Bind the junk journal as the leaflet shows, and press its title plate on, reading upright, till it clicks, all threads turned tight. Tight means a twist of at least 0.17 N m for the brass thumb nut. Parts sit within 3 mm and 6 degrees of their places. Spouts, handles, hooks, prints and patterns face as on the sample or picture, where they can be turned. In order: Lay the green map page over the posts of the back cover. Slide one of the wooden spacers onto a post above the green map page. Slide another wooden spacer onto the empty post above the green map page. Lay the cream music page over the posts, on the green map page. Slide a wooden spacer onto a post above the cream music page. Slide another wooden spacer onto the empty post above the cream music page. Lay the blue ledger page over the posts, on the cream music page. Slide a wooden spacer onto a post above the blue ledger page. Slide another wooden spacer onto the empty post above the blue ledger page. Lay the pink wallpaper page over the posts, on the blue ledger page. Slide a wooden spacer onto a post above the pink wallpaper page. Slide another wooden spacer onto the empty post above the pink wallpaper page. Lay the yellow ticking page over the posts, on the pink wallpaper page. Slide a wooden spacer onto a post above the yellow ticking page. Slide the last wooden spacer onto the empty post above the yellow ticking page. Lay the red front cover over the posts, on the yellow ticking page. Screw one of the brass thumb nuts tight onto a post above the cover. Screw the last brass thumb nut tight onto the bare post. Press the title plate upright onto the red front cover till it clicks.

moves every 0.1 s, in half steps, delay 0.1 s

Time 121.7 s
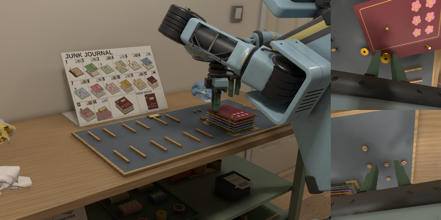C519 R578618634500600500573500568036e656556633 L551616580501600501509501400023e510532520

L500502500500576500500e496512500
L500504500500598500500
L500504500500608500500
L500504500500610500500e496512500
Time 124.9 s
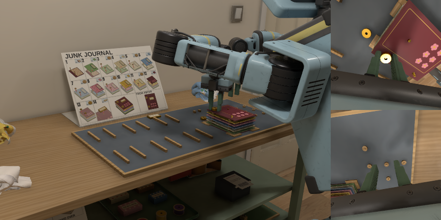C519 R578618634500600500573500568036e656556633 L551616580501600501586500449033e504549519

hold
hold
L499500498500488500500
L500500500500466500500
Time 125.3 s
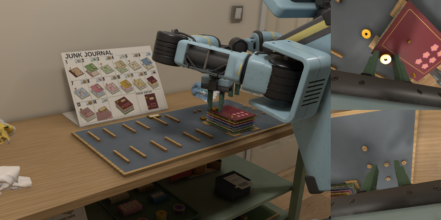C519 R578618634500600500573500568036e656556633 L551616580501600501588500452031e504549519

L498500501500440500500
L498498501500414500500e501488502
L500498500500398500500
L500498500500394500500
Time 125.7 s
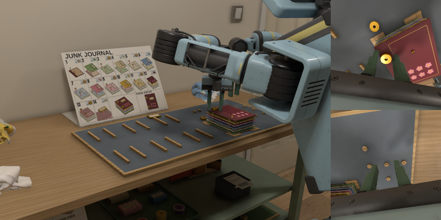C519 R578618634500600500573500568036e656556633 L551616580501600501599499510031e505547519

L499500498500394500500e503492501
L497500499500394500500
L500500500500394500500
L500500500500394500500e504492503
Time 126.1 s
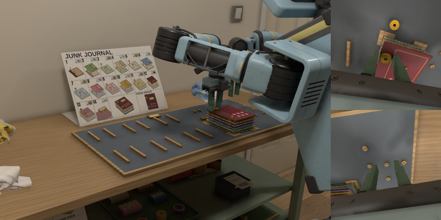C519 R578618634500600500573500568036e656556633 L551616580500600501562499579031e505546519

L500500500500394500500
L499500498500394500500e502488499
L499500498500394500500
L500500500500394500500e502488499
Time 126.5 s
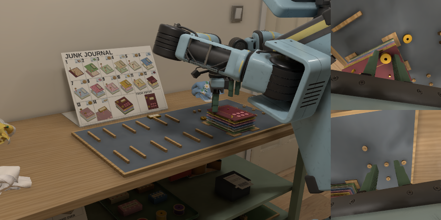C519 R578618634500600500573500568036e656555632 L551616580500600501486499599031e505543519

L502502499500394500500
L500500500500394500500e505484502
L500500500500394500500
L502498499500394500500
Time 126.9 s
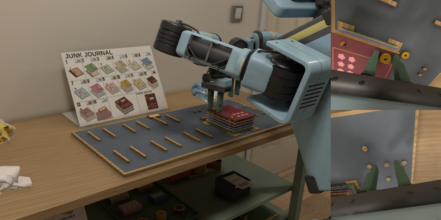C519 R579619634500600500573500568036e656556633 L551616580501600500419500559031e506541519

L502498499500394500500
L500500500500394500500e505486502
L500500500500394500500
L502500499500394500500
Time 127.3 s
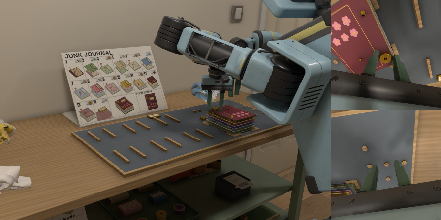C519 R578618634500600500573500568036e656556633 L551616580501600501402501483031e507538519

L501500502500394500500e506486503
L500500500498394501500
L500500500498394501500
L500500500500394500500e507482501
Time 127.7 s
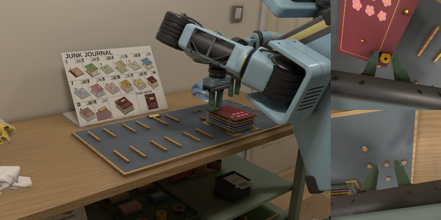C519 R578618634500600500573500568036e656555633 L551616580501600500436501423031e508536520

L500500500500406500500
L500500500500426500500
L501500502500454500500
L500500500500480500500
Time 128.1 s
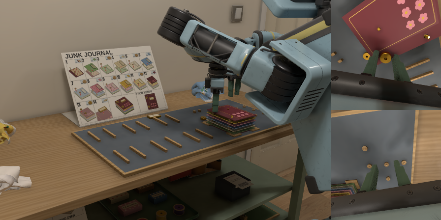C519 R578618634500600500573500568036e656556633 L551616580501600501497501400031e510533520

L500500500
hold
L500500500500502500469
hold
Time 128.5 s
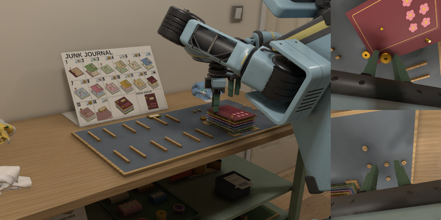C519 R578618634500600500573500568036e656556633 L551616580501600501499501400031e510533520

hold
hold
L500500500500512500500
L500500500500532500500
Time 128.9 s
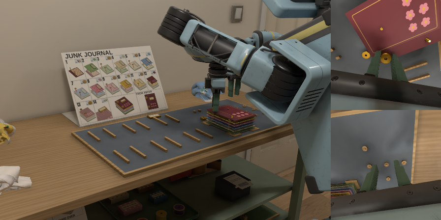C519 R578618634500600500573500568036e656556633 L551616580501600501495501400023e509533520

L500502500500560500500
L500502500500586500500e498506501
L500504500500602500500
L500504500500606500500
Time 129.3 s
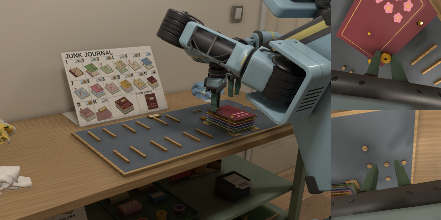C519 R578618634500600500573500568036e656556633 L551616580501600501440501420023e509535520

L500504500500606500500
L500504500500606500500
L500504500500606500500e494512497
L500504500500606500500
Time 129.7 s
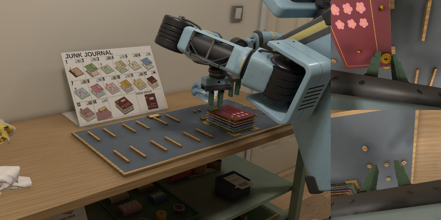C519 R578618634500600500573500568036e656556633 L551616580500600500401500488023e507539520

L500504500500606500500
L498504501500608500500e494514497
L498504501500608500500
L498504501500606500500e497510499
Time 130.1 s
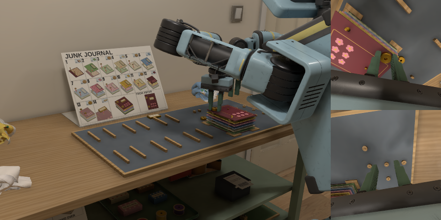C519 R579618634500600500573500568036e656556633 L551616580500600501423500563023e506541519

L498504501500606500500
L498502501500606500500
L498502501500606500500e497508499
L500502500500606500500
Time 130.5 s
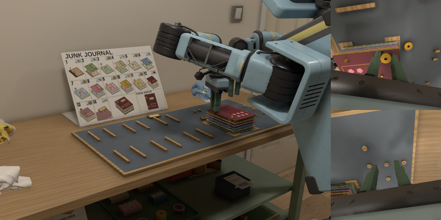C519 R579618634500600500573500568036e656556633 L551616580500600501492499600023e505543519

L500502500500606500500
L501502502499606498500
L501502502500606500500e501504502
L501502502500606500500
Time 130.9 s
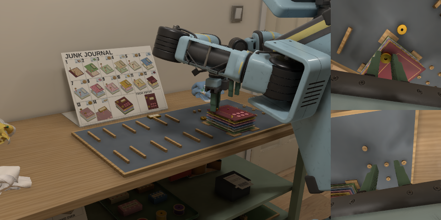C519 R578618634500600500573500569036e656556633 L551616580500600501566499575023e505545519

L500502500500606500500
L500502500500608500500
L501502502500608500500e499504503
L501502502500606500500
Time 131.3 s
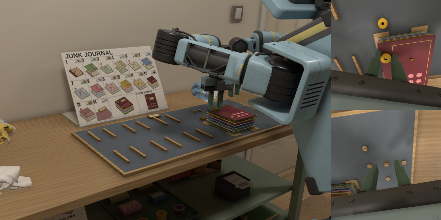C519 R579618634500600500573500568036e656556633 L551616580501600501600499504023e505547519

L501502502500594500500
L500502500500572500500
L500502500500546500500
L500502500500520500500
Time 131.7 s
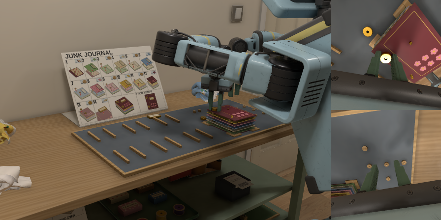C519 R579618634500600500573500568036e656556633 L551616580501600501587500451023e504549519

hold
hold
L500502500500500500510
L500502500500500500508
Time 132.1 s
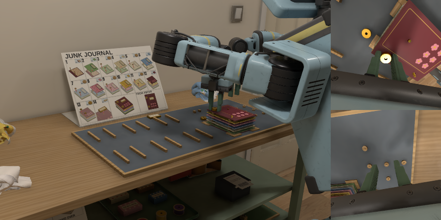C519 R578618634500600500573500568036e656556633 L551616580501600501586500449023e504549519

hold
hold
L501500502500496500500
L501500502500476500500
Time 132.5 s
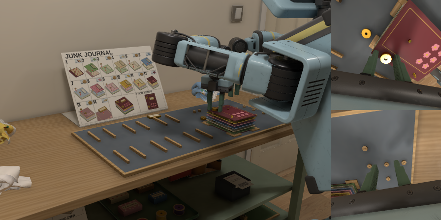C519 R578618634500600500573500568036e656556633 L551616580501600501586500450032e504549519

L500498500500454500500e504488503
L500498500500426500500
L500498500500404500500
L499502498500396500500
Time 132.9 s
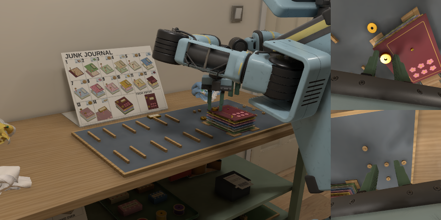C519 R579618634500600500573500568036e656555632 L551616580500600501600500500031e505548519

L497500499500394500500e500490500
L498500501500394500500
L500498500500394500500
Re500498500 L499500498500394500500e503490501
